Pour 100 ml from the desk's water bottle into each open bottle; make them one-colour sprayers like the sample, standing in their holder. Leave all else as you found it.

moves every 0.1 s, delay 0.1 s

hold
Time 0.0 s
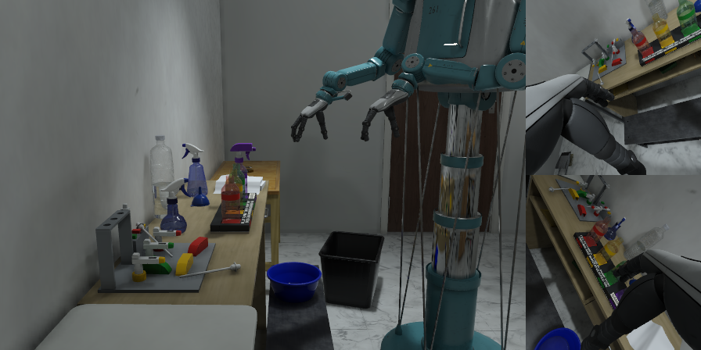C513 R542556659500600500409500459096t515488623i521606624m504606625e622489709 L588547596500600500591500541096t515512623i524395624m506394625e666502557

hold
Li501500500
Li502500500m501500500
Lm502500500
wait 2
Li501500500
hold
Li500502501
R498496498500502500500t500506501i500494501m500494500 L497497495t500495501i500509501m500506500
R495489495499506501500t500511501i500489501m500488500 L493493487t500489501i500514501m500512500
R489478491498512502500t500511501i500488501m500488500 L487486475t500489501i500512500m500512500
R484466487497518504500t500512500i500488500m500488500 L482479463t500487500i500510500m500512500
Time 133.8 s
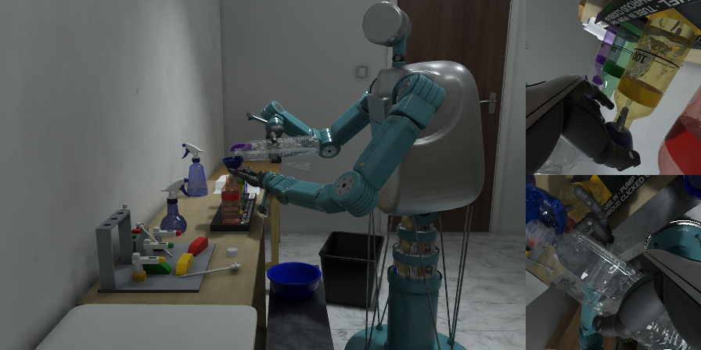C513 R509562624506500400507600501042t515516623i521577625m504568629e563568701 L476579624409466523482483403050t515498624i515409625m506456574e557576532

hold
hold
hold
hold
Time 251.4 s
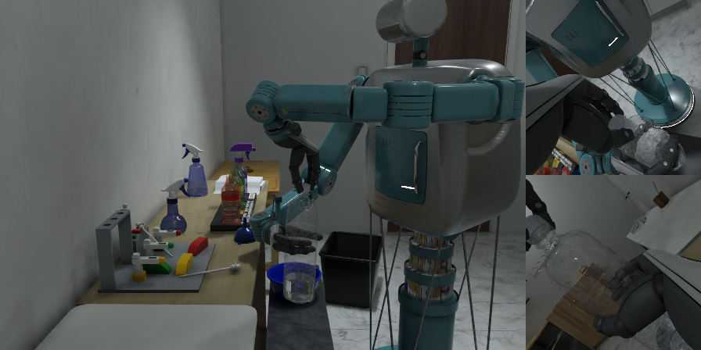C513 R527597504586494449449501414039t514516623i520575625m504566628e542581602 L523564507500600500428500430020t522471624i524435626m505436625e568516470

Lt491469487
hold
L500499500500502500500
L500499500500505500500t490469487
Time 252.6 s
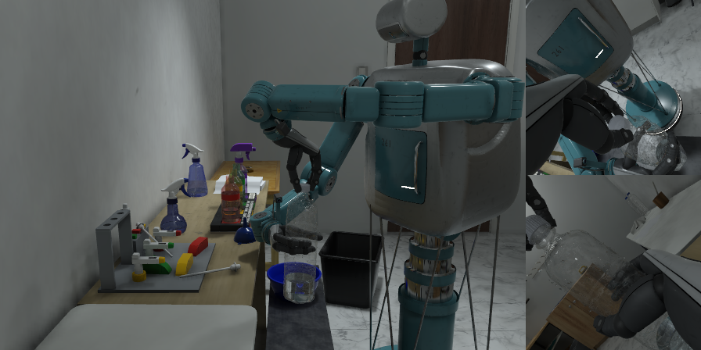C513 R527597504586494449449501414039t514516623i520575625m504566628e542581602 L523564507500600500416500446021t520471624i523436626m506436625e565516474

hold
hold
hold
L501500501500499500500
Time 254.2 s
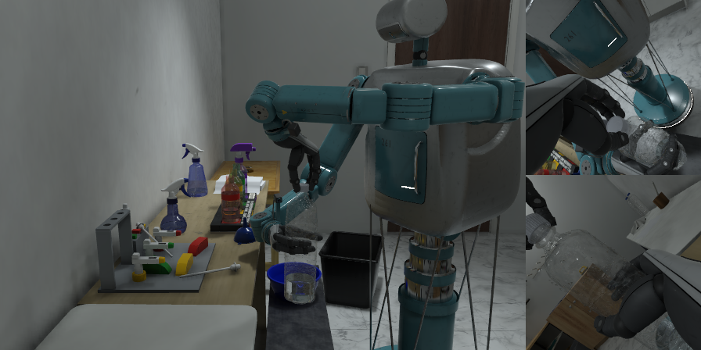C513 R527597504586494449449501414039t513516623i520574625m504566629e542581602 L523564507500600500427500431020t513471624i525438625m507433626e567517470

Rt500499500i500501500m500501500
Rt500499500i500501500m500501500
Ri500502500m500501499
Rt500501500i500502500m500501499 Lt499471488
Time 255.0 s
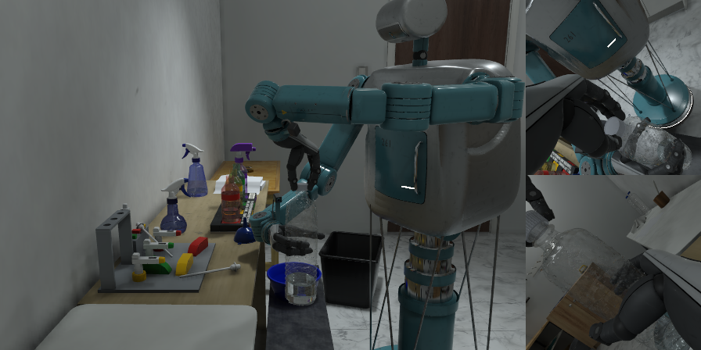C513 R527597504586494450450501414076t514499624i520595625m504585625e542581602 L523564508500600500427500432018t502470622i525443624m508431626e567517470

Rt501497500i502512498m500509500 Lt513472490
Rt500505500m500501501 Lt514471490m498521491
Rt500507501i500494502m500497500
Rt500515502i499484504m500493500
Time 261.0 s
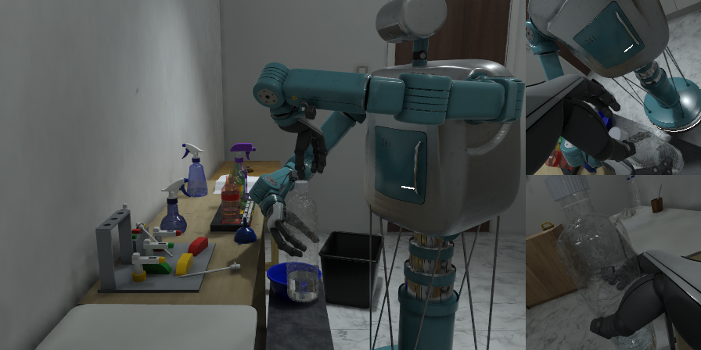C513 R525596507574550455448501415059t515511625i521585626m504587625e529574616 L527553499506600506451508413050t515486625i524421625m506421626e576514459

R498447515500506501500 L518487465506465492500e543499459
R492443520500509500500 L518488464506465492500e548500462
R483447524500511499500 L518490464507465492500e551503466
R472454529500513500500 L518492464507465492500e553502471
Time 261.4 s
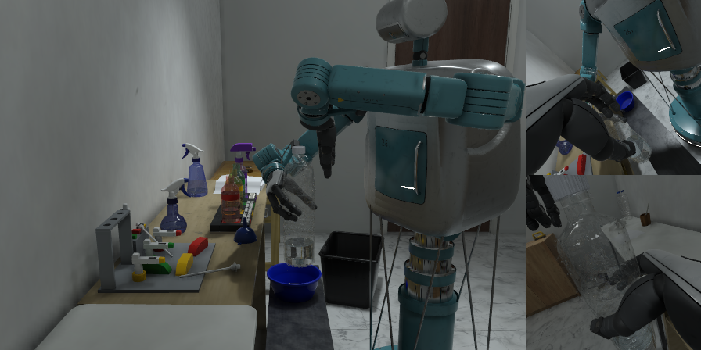C513 R521574515568551447438500422059t515511625i521585626m504587625e524568627 L535548485510598520501520402050t515486625i524421625m506421626e596514443

R465460532500514500500 L519493464506464491500
R460465534499515500500 L519495464506464491500
R459468535499516500500 L519497464506465492500
R460470537500517500500 L519499464506465492500
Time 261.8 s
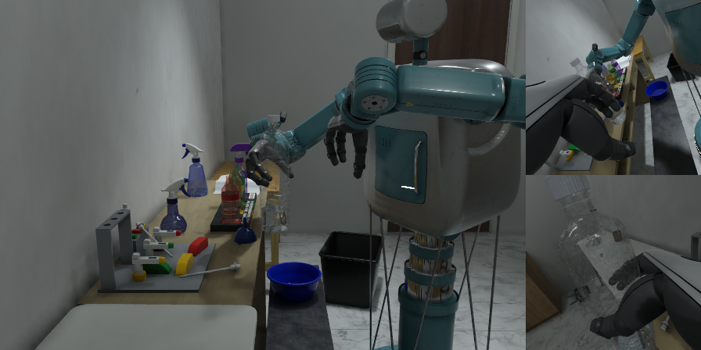C513 R504559528554550433422500437059t515511625i521585626m504587625e521560640 L544546470508594534552525418050t515486625i524421625m506421626e620515435

R463472540500518500500e501479533 L520501464506465492500
R465475545500519500500t503519498i499494500m501490499 L520503465506465492500
R468478549500520500500 L520505465506465492500
R472482552500522500500 L520507465506465492500
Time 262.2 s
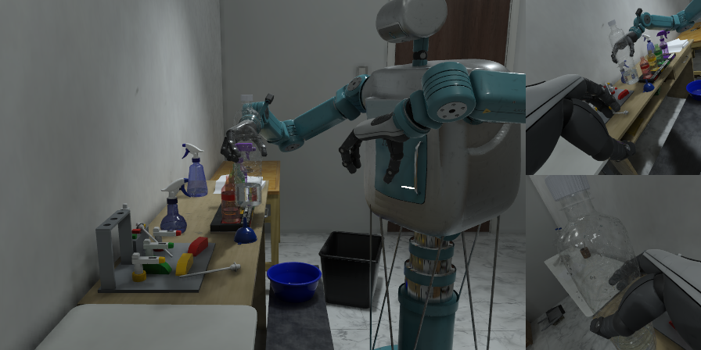C513 R488548545534550421408500461059t516511625i520585626m504587625e523552655 L552546456498590544587523457050t515486625i524421625m506421626e642516435

R475485554500523500500t502523496i500490499m500486498 L520509465506465492500
R477486555500524500500 L520511465506464492500
R477486555500524500500 L520512465506464492500
R477487555500524500500 L520512466506465492500
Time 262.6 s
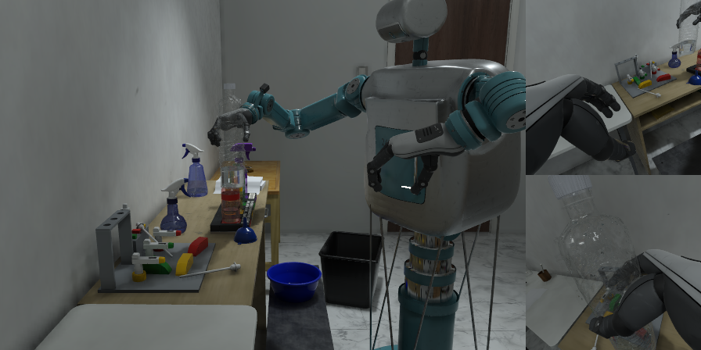C513 R476542568505550414400500494058t517512624i520583626m504586625e531543671 L560551442484587547599514509050t515486625i524421625m506421626e660517440

R476487555500524500500 L519512468506467493500
R476488554501525500500 L516511472505471494500e523502509
R475489553501526500500t500523497 L513510477504476494500
R474492552500529500500 L509507484503483496500
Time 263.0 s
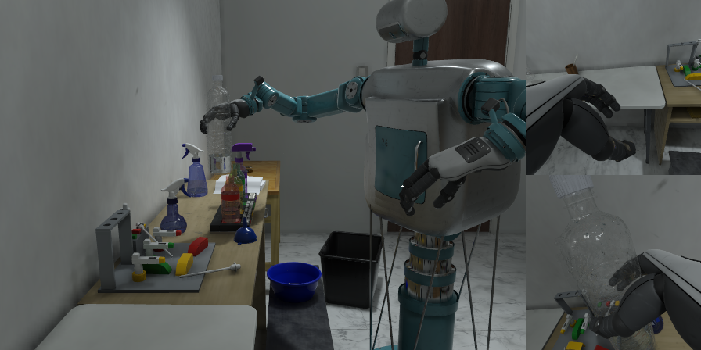C513 R464537590474550418404500529057t517512624i520583626m504586625e539531681 L567555430472585545587503549050t515486625i524421625m506421626e670517445

R473494550500531500500 L506505490502490497500
R472497547500533500500 L502502496500495499500
R472499543500533500500
R472501540500533500500 L500500500500500500500
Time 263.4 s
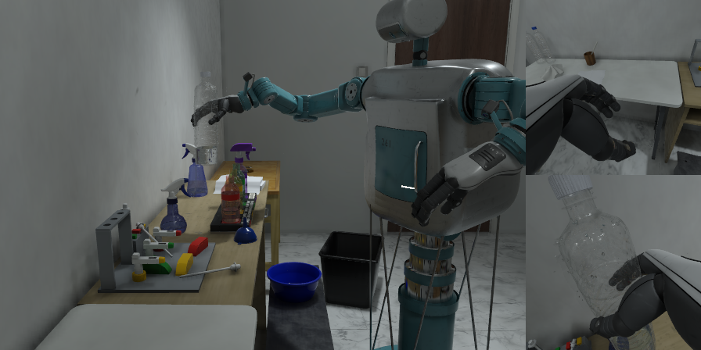C513 R451535609441550437427500568058t516512625i520583626m504586625e538534679 L568556428469585543582501558050t515486625i524421625m506421626e671517446

R473501538501532500500
R476501533501529500500
R480501526500525499500
R486501518500518499500
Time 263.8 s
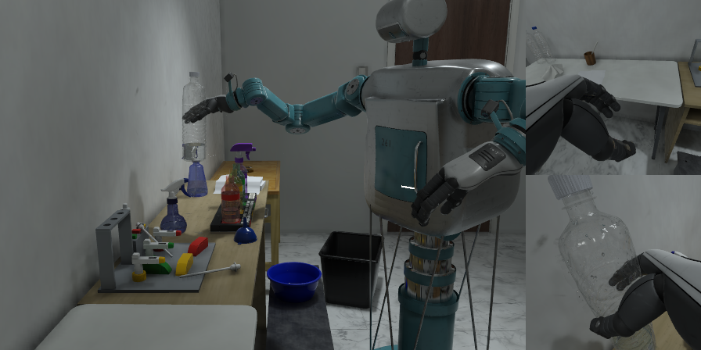C513 R439535624420549465460500592058t516512625i520583626m504586625e529543669 L568556428469585543582500558050t515486625i524421625m506421626e671517446

R491501511500511499500
R496501505
R499501501501502500500
R500500500t500523496i501492500
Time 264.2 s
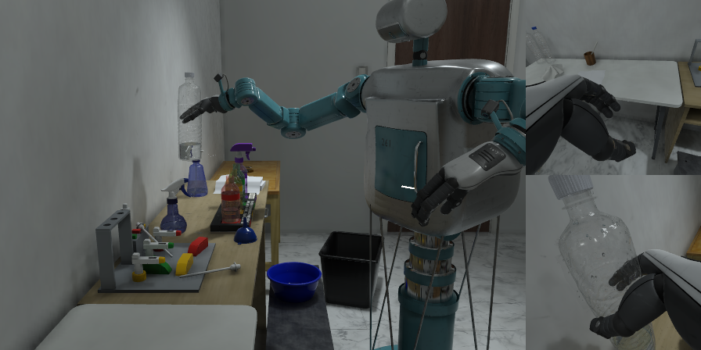C513 R437535628417550474470499595058t516512625i520583626m504586625e526545665 L568556428469585543582500558050t515486625i524421625m506421626e671517446

R500500500500500500500e500497502
R500499500
hold
hold
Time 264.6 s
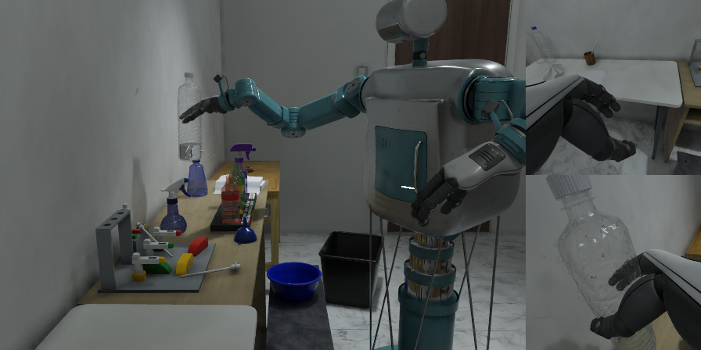C513 R436535628417550474470499595058t515512624i521583626m504586625e526544666 L568556428469585543582500558050t515486625i524421625m506421626e671517446

R498505500500501500500
R493514501500502500500
R487525502500504500500
R482533504500506500500
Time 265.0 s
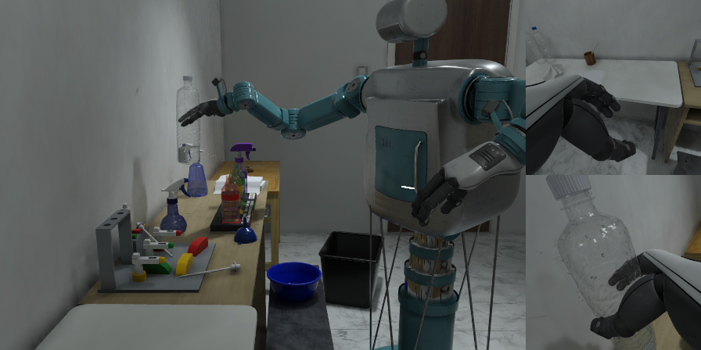C513 R434541628417550476472499596058t515512624i521583626m504586625e526547664 L568556428469585543582500558050t515486625i524421625m506421626e671517446

R480538505500507500500
R480539505500507500500e496514484
R480539504500506500500e495512483
R480538504500506500500e494512481
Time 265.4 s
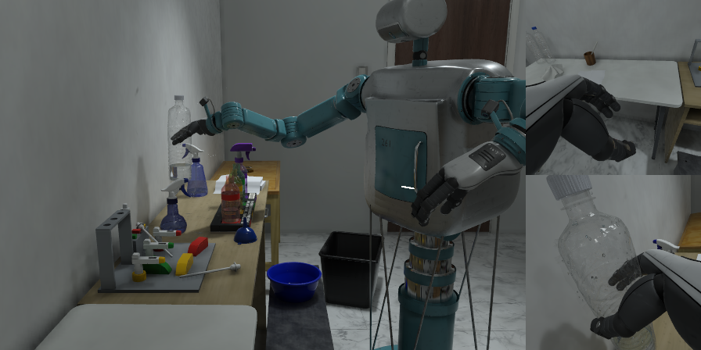C513 R425557630415550484482500598058t515512624i521583626m504586625e525553657 L568556428469585543582500558050t515486625i524421625m506421626e671517446

R480539504500507500500e493512478
R480538504500507500500
R481537504500506500500
R483534504500505500500
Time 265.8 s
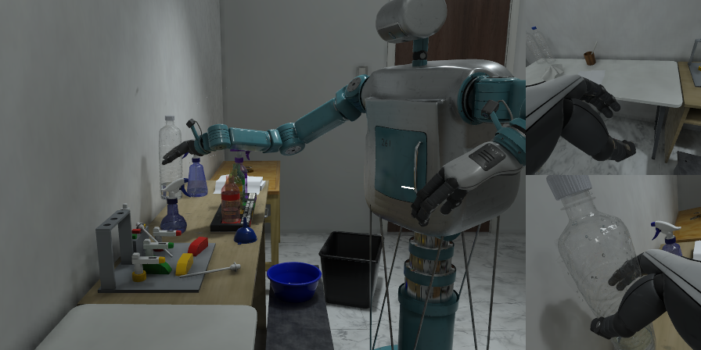C513 R416574632414550492491500600058t515512624i521583626m504586625e522558646 L568556428469585543582500558050t515486625i524421625m506421626e671517446

R487530503500504500500
R490524501
R494518500
R498511500
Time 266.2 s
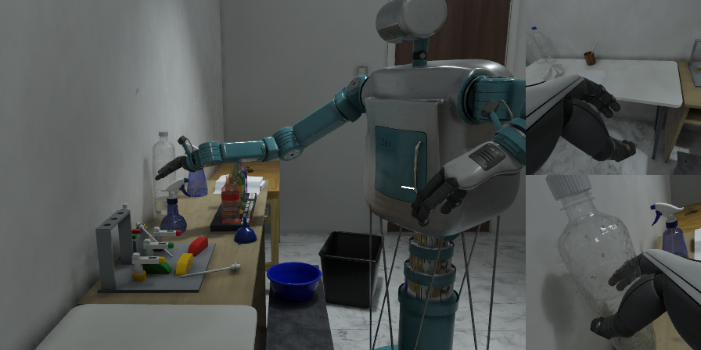C513 R411585633413550495494500600058t515512624i521583626m504586625e520560639 L568556428469585543582500558050t515486625i524421625m506421626e671517446

R500505501
hold
hold
Rt502522497i500493500
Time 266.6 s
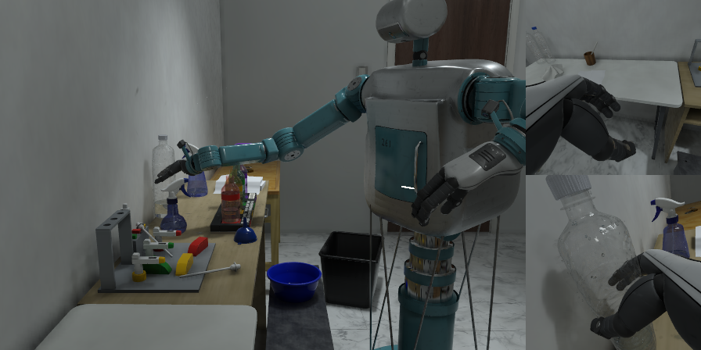C513 R411586633413550495494500600058t515512624i521583626m504586625e520560638 L568556428469585543582500558050t515486625i524421625m506421626e671517446

R500501500t501511499i500497500m500494499
Rt499500500i499500500m500500501
Rt499499500i500501500m500501500
Rt499499500i500501500m500501500
